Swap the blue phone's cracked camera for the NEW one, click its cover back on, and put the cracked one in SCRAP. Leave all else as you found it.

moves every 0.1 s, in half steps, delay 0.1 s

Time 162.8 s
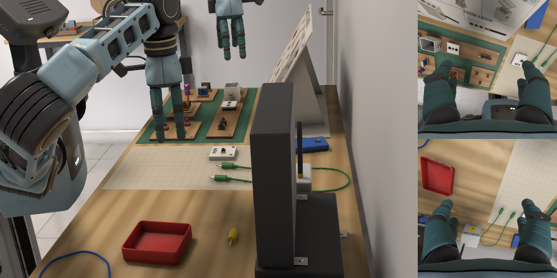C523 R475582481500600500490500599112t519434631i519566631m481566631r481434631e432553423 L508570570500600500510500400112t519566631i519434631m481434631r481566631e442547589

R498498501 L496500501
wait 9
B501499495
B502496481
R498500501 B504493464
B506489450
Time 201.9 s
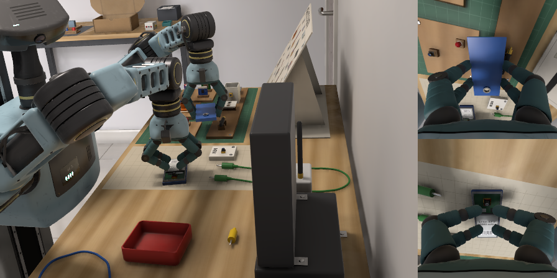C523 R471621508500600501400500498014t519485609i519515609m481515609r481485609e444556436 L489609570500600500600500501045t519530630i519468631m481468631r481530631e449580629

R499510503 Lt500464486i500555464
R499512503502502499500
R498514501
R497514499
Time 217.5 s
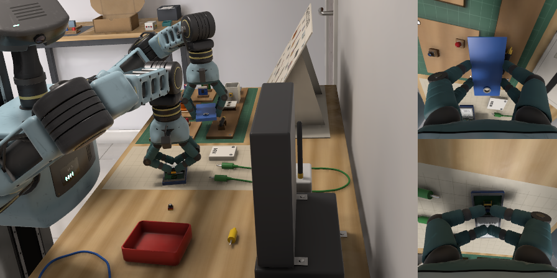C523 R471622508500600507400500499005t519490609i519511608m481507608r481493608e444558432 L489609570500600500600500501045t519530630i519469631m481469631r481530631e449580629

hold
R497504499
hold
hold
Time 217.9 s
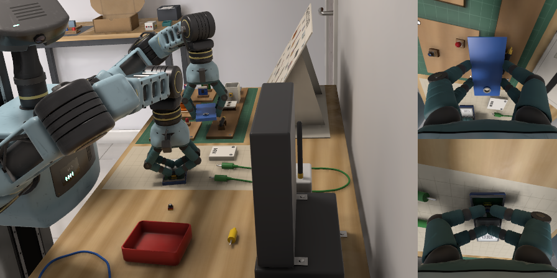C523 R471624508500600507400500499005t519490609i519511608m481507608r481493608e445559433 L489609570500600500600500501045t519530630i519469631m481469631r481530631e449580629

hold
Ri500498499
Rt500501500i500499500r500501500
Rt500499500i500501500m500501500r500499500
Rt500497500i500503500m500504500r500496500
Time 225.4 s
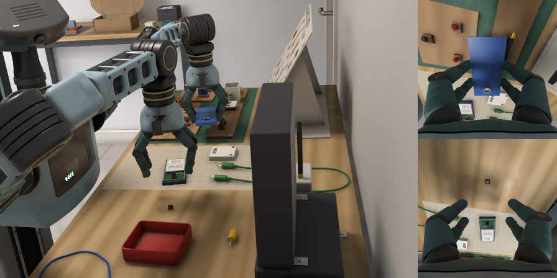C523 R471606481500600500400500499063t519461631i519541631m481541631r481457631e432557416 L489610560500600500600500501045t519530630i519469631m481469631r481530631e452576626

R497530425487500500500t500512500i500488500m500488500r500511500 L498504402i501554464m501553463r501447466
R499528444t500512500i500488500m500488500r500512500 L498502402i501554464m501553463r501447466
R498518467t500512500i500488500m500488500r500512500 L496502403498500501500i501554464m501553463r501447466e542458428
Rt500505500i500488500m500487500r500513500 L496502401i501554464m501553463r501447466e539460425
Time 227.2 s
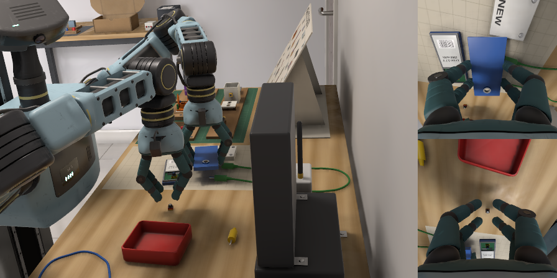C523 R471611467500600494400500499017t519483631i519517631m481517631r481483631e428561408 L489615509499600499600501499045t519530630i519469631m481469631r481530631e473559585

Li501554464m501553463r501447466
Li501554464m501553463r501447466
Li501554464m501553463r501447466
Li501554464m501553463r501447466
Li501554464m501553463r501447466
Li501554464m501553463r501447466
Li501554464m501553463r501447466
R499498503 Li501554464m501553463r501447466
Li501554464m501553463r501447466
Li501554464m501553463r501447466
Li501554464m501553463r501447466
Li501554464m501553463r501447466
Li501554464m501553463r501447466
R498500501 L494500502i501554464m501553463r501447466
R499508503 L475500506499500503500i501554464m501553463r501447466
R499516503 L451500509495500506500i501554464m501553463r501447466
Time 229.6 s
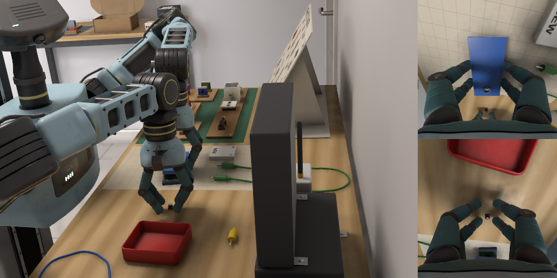C523 R471619468500600493400500500017t519483631i519517631m481517631r481483631e429564408 L472618512493600495600507499045t519530630i519469631m481469631r481530631e472560591

R498512501 L496508499i501554464m501553463r502447466
R498510501 L495502497i501554464m501553463r502447466
R498508501 L494500495i501554464m501553463r502447466
L494500495i501554464m501553463r502447466
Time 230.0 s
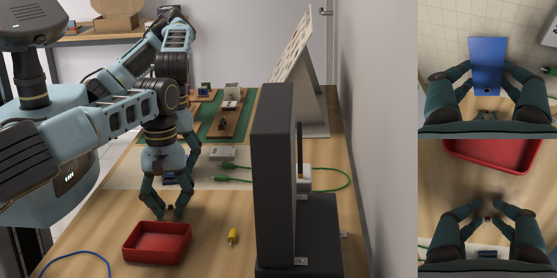C523 R471621468500600493400500500017t519483631i519517631m481517631r481483631e429564408 L471619512492600495600508499045t519530630i519469631m481469631r481530631e471559591

L495500497501500497500i501554464m501553463r502447466
L496500499502500493500i501554464m501553463r502447466
L497502499503500491500i501554464m501553463r502447466
L497504499504500492500i501554464m501553463r502447466
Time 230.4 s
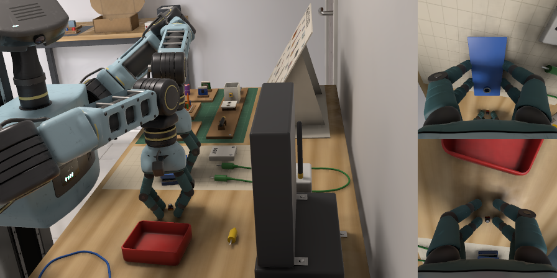C523 R471621468500600493400500500017t519483631i519517631m481517631r481483631e429564408 L471619511495600495600505500045t519530630i519469631m481469631r481530631e471559590

L498504501504500492500i501554464m501553463r502447466
L498504501505500494500i501554464m501553463r502447466
L498502501503500495500i501554464m501553463r502447466
Li501554464m501553463r502447466
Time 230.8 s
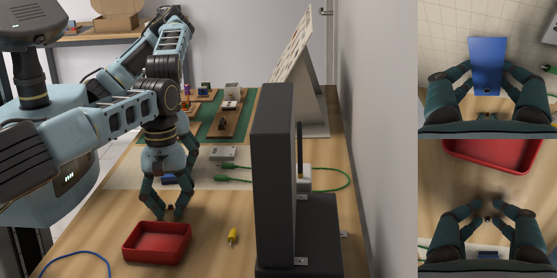C523 R471621468500600493400500500017t519483631i519517631m481517631r481483631e429565408 L471620511499600498600501500045t519530630i519469631m481469631r481530631e471557588

Rm500501500 Li501554464m501553463r502447466
Li501554464m501553463r502447466
Li501554464m501553463r502447466
Li501554464m501553463r502447466
Li501554464m501553463r502447466
Li502554464m501553463r502447466
Li502554464m501553463r502447466
Rt500505500i500495500m500496501r500504501 Li502554464m501553463r502447466
Rm500496500r500504500 L499506503i502554464m501553463r502447466
Rt500505500i500494500m500495500r500505500 L498512501i502554464m501553463r502447466
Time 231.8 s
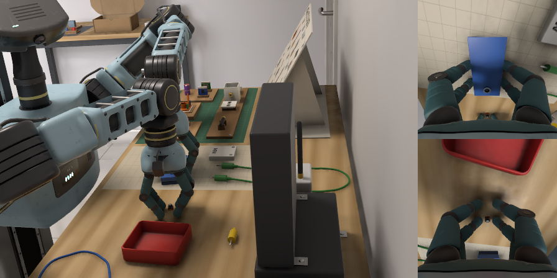C523 R471621468500600494400500500011t519487631i519514631m481515631r481484631e429564408 L471620511500600498600500500045t519530630i519469631m481469631r481530631e471557588

Rt500505500i500494500m500494500r500506500 L498516501i502554465m501553463r502447466
Rt500505500i500495500m500495500 L498520501i502554465m501553463r502447466
Rt500505500i500494500m500495500r500505500 L499526503t500462482i500553467m500553467
R500500500i500497500m500499500r500501500 L501528502
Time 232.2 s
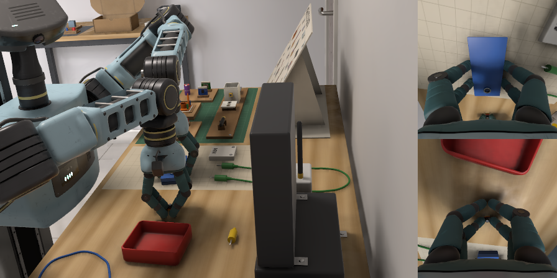C523 R471621468500600493400500500000t519492631i519508631m481511631r481488632e429564408 L471621511500600498600500500045t519530630i519469630m481469630r481531631e471557588

R500496500t500505497i500491495m500490495r500511495 L501528502
R500488500t500513492i500479487m500477487r500524487
R501478502t500515490i500476484m500474484r500527484e495486506
R501472502t500509496i500486492m500484492r500517492 L499526503
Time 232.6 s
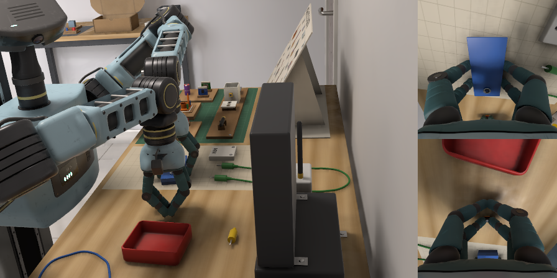C523 R471620468500600493400500500000t519495630i519505630m481509630r481490631e430564408 L471621511500600498600500500045t519530629i519469630m481469630r481530631e471557588

R502468499t500501500i500496498m500494498r500506498 L499516503
R502464499t500499500i500500499m500497499r500504499 L499504503
R500462500 L498498501
R499462503 L498492501
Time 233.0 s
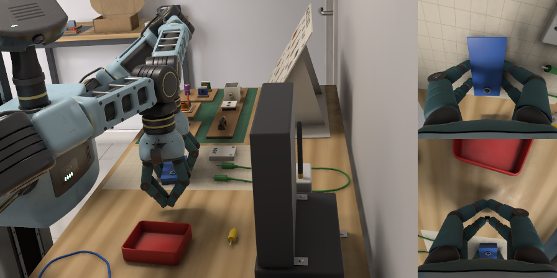C523 R471613468500600493400500500000t519493630i519507630m481510631r481489631e428562409 L471621511500600498600500499045t519530629i519469630m481469630r481530631e471557588

R497474503r500505498 L498490501
hold
Rt500509495i500485492m500482491r500518491
Rt500518490i500473482m500470481r500530481
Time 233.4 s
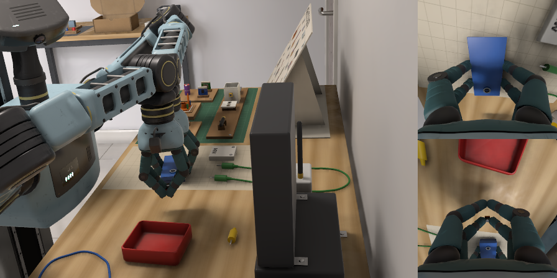C523 R471610468500600493400500500000t519494629i519506629m481509631r481490631e428560409 L471620511500600498600500500045t519530629i519469630m481469630r481530631e471557588

R498500501t500513494i500480489m500477487r500524487
Rt500505497i500490495m500487493r500514493
Rt500498501i500501500m500501500r500499500
Rt500498501i500501500m500501500r500499500
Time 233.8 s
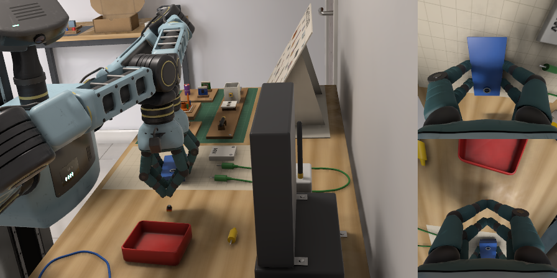C523 R471610468500600493400500500000t519494629i519505629m481506629r481494629e428560409 L471619511500600498600500500045t519530629i519469630m481469630r481530631e471557588

Rt500498502i500502502m500501502r500500502
Ri500502502
Rt500501501i500500501m500499501r500502501
Rt500503500i500498500m500497500r500503500
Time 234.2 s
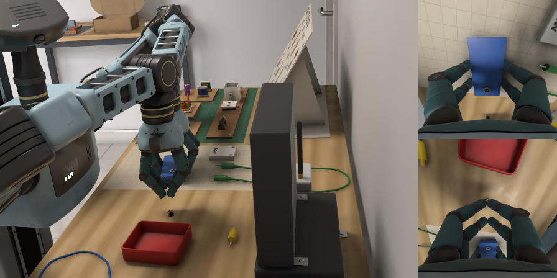C523 R471610468500600493400500500000t519491631i519508631m481508631r481493631e428560409 L471620511500600498600500500045t519530629i519469630m481469630r481530631e471557588

Rt500490500i500511500m500510500r500490500 L503488503500496500500
Ri500511500m500510500 L510470505500492500500
R499500498500494500500t500491500i500509500 L524450509500484500500
R501500496499482498500t500497500 L540436513500474500500
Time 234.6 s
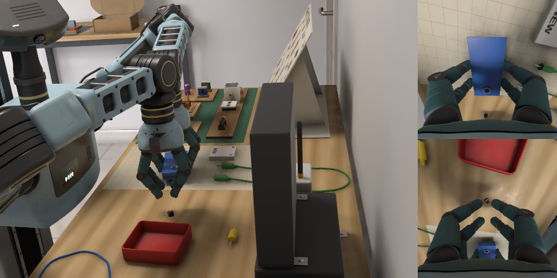C523 R471610468500600493400500500016t519483631i519516631m481515631r481486631e428560409 L472616512500600498600500503045t519530629i519469630m481469630r481530631e470556589

R503500491499472498500 L560434517500462500500
R503500491500468500500 L580444521500450500500
R503502491500468500500t500501500i500499500 L596462526502440499500
R503502491500466500500 L610480530502430499500
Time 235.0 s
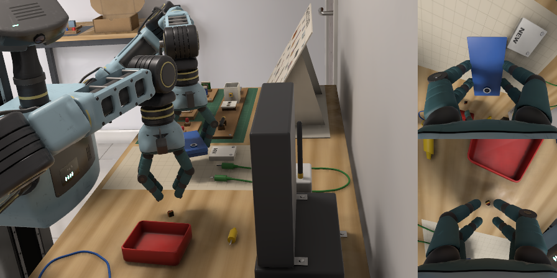C523 R472610466501600493401500483020t519482631i519518631m481517631r481483631e428562408 L484606515500600498596501527045t519530629i519469630m481469630r481530631e468555591

R505502488500466500500 L619492531502424499500e505500488
R505502488500466500500 L624498532501422497500
R503502489500468500500 L626500533501422497500
R503502491499468498500 L626500533501422497500
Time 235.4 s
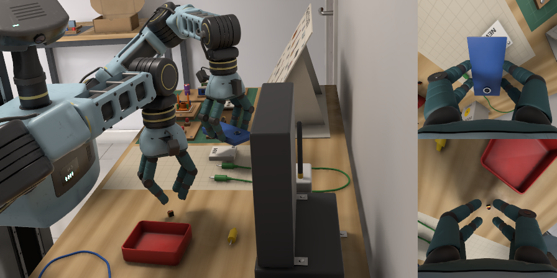C523 R473611464502600494408500461018t519483631i519517631m481517631r481483631e427564406 L508604521500600499570501571045t519530629i519469630m481469630r481530631e470556588

R503500491499466498500 L624502534501422497500
R503500491500466500500e496504495 L622502535501422497500
R501500491500472500500 L615510533501426497500
L603520528501434497500
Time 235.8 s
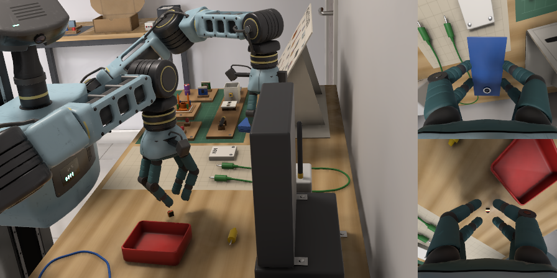C523 R474611462504600494418500443018t519483631i519517631m481517631r481483631e426565405 L530604527500600499530501595045t519530629i519469630m481469630r481530631e474559580

L587536523501444497500
L571548517501456497500
R498500501 L553556515501466497500
L535556510501476497500
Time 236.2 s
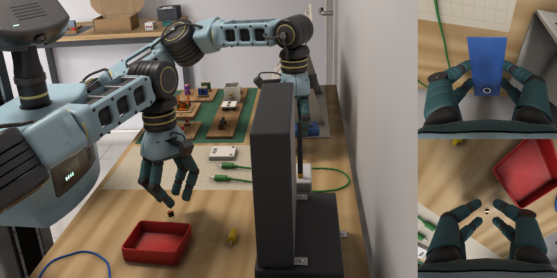C523 R474611462504600494419500441018t519483631i519517631m481517631r481483631e426566404 L543611530500600499503501600045t519530629i519469630m481469630r481530631e478564573

L521550506501486497500
L509540503
L503526501
hold
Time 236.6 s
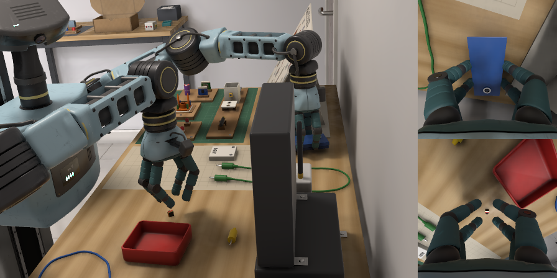C523 R474611462504600494419500441018t519483631i519517631m481517631r481483631e426566404 L547620531500600500494500600045t519530629i519469630m481469630r481530631e481570571

hold
hold
L496498501
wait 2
L496498501500498500500
hold
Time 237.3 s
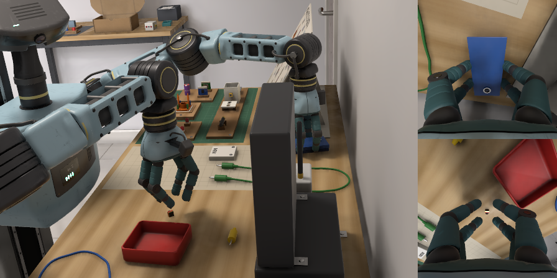C523 R474611462504600494419500441018t519483631i519517631m481517631r481483631e426566404 L547620531501600500494500600045t519530629i519469630m481469630r481530631e481570571

hold
L498498501
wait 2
R498510501497500499500 Lt500480494i500532489m500532489r500469489
R499520503494500495500 Lt500501500i500501500m500501500r500501500
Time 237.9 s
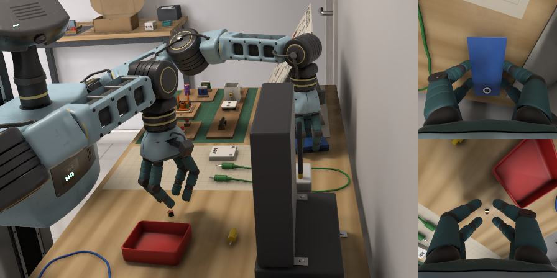C523 R474611462504600494419500441018t519483631i519517631m481517631r481483631e426566404 L547620531501600500493500600045t519530629i519469630m481469630r481530631e481570571

R497528503492500494500 Lt500502500i500498500m500498500r500502500
R497528505492500494500 L496496501t500504500i500496500m500496500r500504500
R497526503 L491478499t500509501i500490500m500490500r500510500
R499524503495500497500 L482458497t500520501i500481500m500480500r500520500
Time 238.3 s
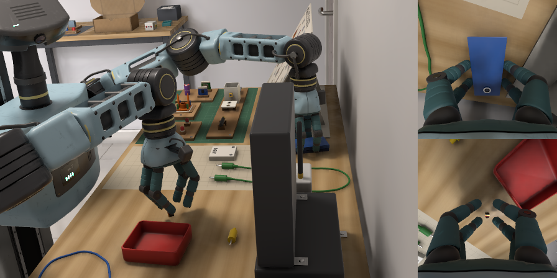C523 R474615462507599490419500441018t519483631i519517631m481517631r481483631e427566405 L547620531501600500493500600052t519533630i519465631m481466631r481534631e481570571

R498520501 L464446493t500515501i500486500m500485500r500515500
R498516501 L448446487m500492500
R498512501 L430446485t500501500
R498510501 L419448482i500499500e469452533
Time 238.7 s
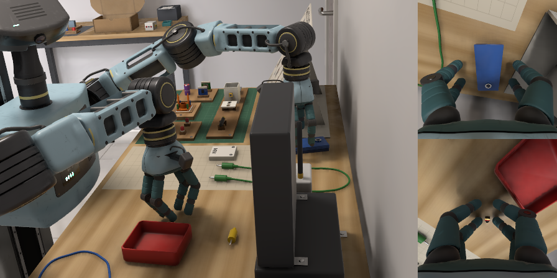C523 R474620462508599488419500441018t519483631i519517631m481517631r481483631e428567405 L540611529501600500493500600084t519551631i519450631m481450631r481550631e477563575

R498506501 L412448480
L411448478
L411448478
L416452479
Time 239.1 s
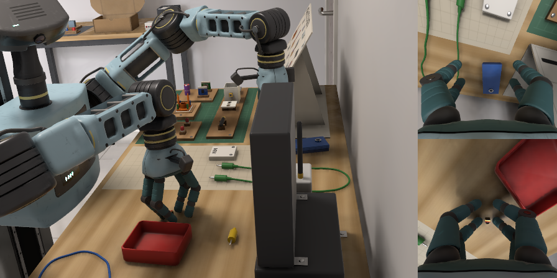C523 R474621462508599488419500441018t519483631i519517631m481517631r481483631e428567405 L527603526501600500493500600085t519550631i519449631m481450631r481550631e472556580

L441466485
hold
hold
hold
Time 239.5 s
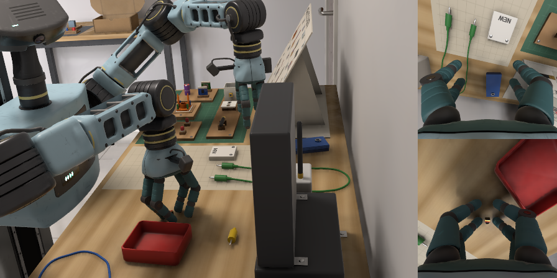C523 R474621462508599489419500441018t519483631i519517631m481517631r481483631e428568405 L516597523501600500493500600085t519550631i519449631m481450631r481550631e468552582

L498500501
hold
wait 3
Rt500505500i500495500m500495500r500505500
R498500501
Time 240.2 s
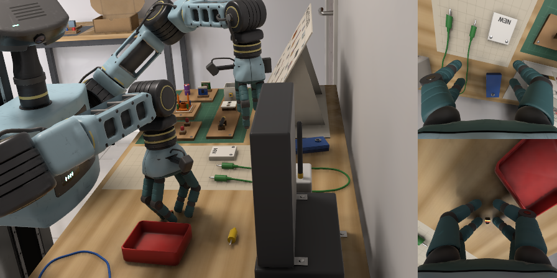C523 R474621462508599489419500441017t519483631i519517631m481517631r481483631e428568405 L516597523501600500493500600085t519550631i519449631m481450631r481550631e468552582

Rt500505500i500495500m500495500
Rt500505500i500495500m500495500r500505500
Rt500505500i500495500m500495500r500505500
Rt500505500i500495500m500495500r500505500
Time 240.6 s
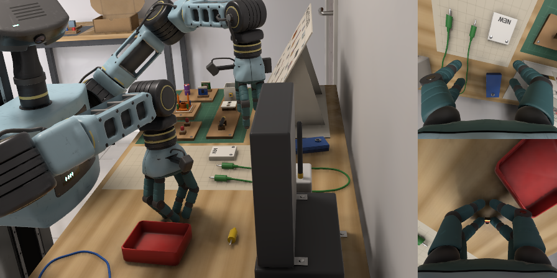C523 R474620462508599488419500441004t519490631i519510631m481512631r481488631e428567405 L516597523501600500493500600085t519550631i519449631m481450631r481550631e468552582

Rt500505500i500495500m500500499r500500499
R498502501t500502499i500498499m500496498r500504498
Rt500504497i500494496m500491496r500509496
R498500501t500502498i500496498m500493498r500507498
R498496501m500494498
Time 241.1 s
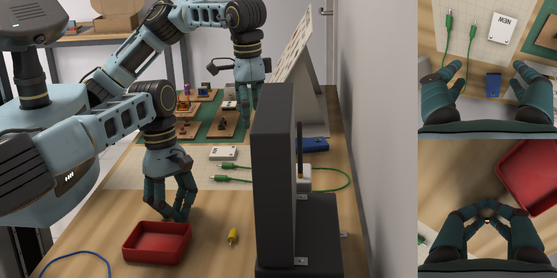C523 R474621462508599488419500441000t519494630i519507630m481511631r481488631e428567405 L516597523501600500493500600085t519550631i519449631m481450631r481550631e468552582

R498490501i500497499
R498480501
R498474501
R498466501
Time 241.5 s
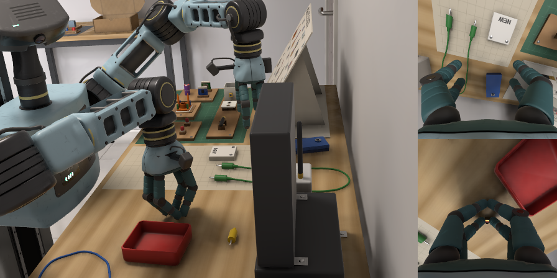C523 R474618462508599488419500441000t519494630i519507631m481511631r481488631e428567405 L516597523501600500493500600085t519550631i519449631m481450631r481550631e468552582

R498462501
R498460501
R498462501
R498472501
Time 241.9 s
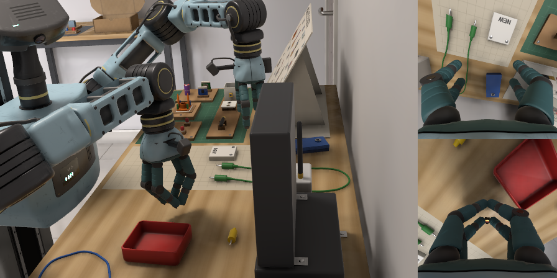C523 R474611462508599488419500441000t519494630i519507631m481511631r481488631e427565406 L516597523501600500493500600085t519550631i519449631m481450631r481550631e468552582

hold
hold
hold
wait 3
R493500479502524499500e484498490
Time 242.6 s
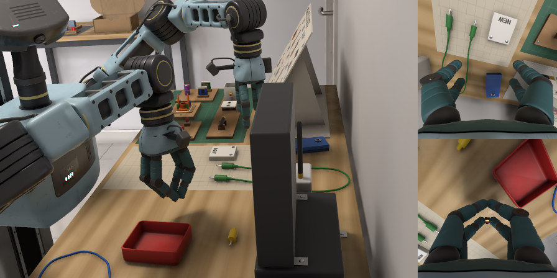C523 R474609462508599488419500441000t519494630i519507631m481511631r481488631e427564406 L516597523501600500493500600085t519550631i519449631m481450631r481550631e468552582

R486498456502548499500
R481498439503566501500
R479498433503570501500
R481498433503572501500
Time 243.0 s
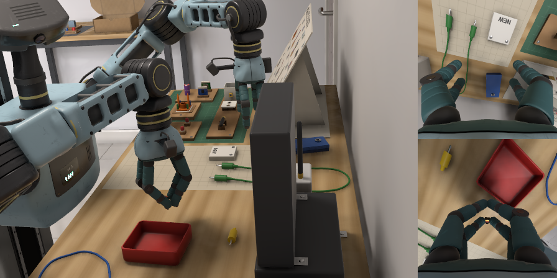C523 R472609453504599488404500472000t519494630i519507631m481511631r481488631e421565401 L516597523501600500493500600085t519550631i519449631m481450631r481550631e468552582

R481498435502572499500
R481498435502572499500
R481498439502566499500
R487498458501546502500
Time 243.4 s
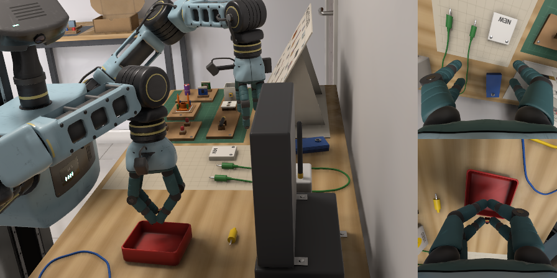C523 R469609441499599490401501515000t519494630i519507631m481511631r481488631e414569396 L516597523501600500493500600085t519550631i519449631m481450631r481550631e468552582

R491498480
Re496494501
hold
hold
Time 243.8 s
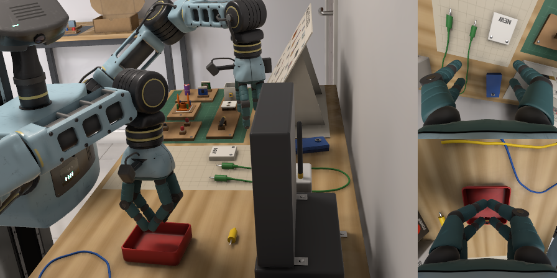C523 R468609438497599490403500525000t519494630i519507631m481511631r481488631e412569395 L516597523501600500493500600085t519550631i519449631m481450631r481550631e468552582

hold
hold
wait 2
R501520502
R503540501
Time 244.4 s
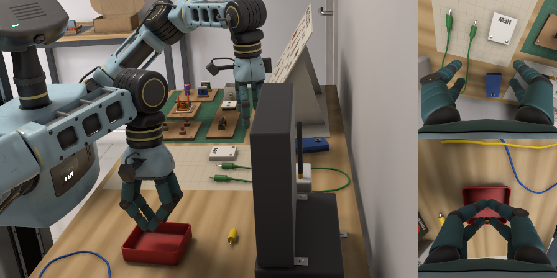C523 R468610439497599490403500525000t519494630i519507631m481511631r481488631e412569395 L516597523501600500493500600085t519550631i519449631m481450631r481550631e468552582

R503548501
R503544501499500498500
R501532502
R499524503
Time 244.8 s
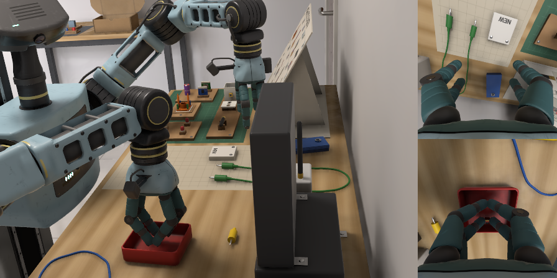C523 R469617439497599490403500525000t519494630i519507631m481511631r481488631e412571395 L516597523501600500493500600085t519550631i519449631m481450631r481550631e468552582

R499514503
hold
hold
R498500501
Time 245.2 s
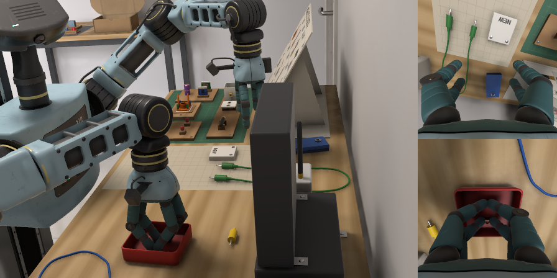C523 R469620439498599490403501525000t519494630i519507631m481511631r481488631e413572394 L516597523501600500493500600085t519550631i519449631m481450631r481550631e468552582

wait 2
Rt500498500i500500499m500497499r500503499
Rt500493500i500507500m500503499r500498499
Rt500489501i500511501m500507500r500494500
Ri500510501m500507500r500494500
Rm500506500r500494500
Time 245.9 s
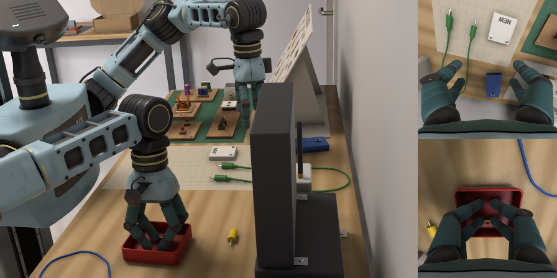C523 R469620439498599490403501525015t519484631i519515631m481515631r481485631e412572394 L516597523501600500493500600085t519550631i519449631m481450631r481550631e468552582

Rt500498500m500505500r500495500
hold
Rm500501500r500499500
Rr500501500
R498496501
R499480503m500499500
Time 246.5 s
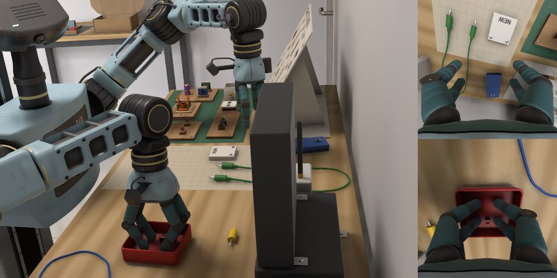C523 R469620439498599490403501525020t519482631i519518631m481519631r481481631e412572394 L516597523501600500493500600085t519550631i519449631m481450631r481550631e468552582

R499460504
R501442510
R502430518
R506420532e520456529
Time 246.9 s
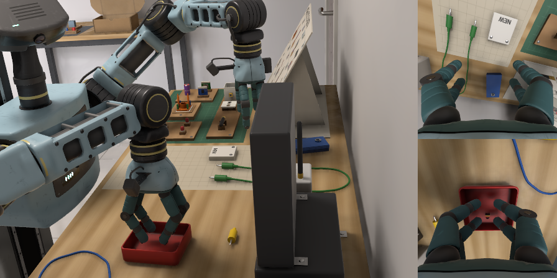C523 R469614439498599490403501525020t519482631i519518631m481519631r481482631e413571395 L516597523501600500493500600085t519550631i519449631m481450631r481550631e468552582

R509410541
R511406549
R509410549e525446547
R505438534e515460535
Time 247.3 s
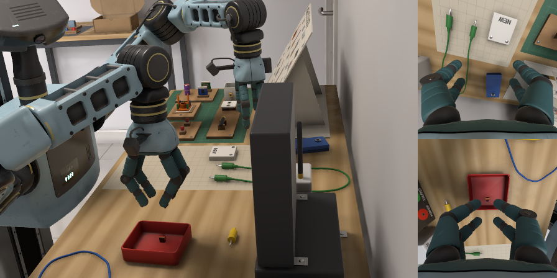C523 R470599445498599489403501525020t519482631i519518631m481519631r481482631e417562401 L516597523501600500493500600085t519550631i519449631m481450631r481550631e468552582

R501468516e506478519
hold
hold
hold
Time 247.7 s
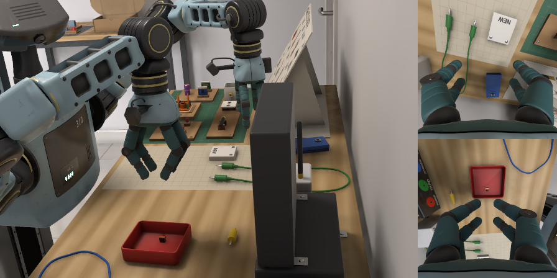C523 R471591450498599489403501525020t519482631i519518631m481519631r481482631e418557405 L516597523501600500493500600085t519550631i519449631m481450631r481550631e468552582

hold
hold
hold
hold
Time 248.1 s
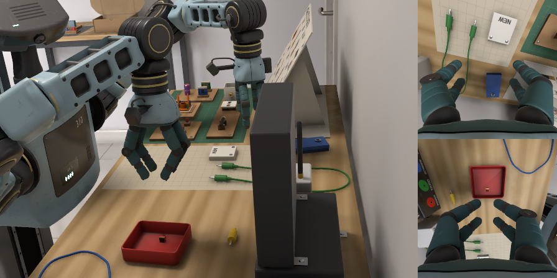C523 R471591450498599490403501525020t519482631i519518631m481519631r481482631e418557405 L516597523501600500493500600085t519550631i519449631m481450631r481550631e468552582

hold
hold
hold
hold
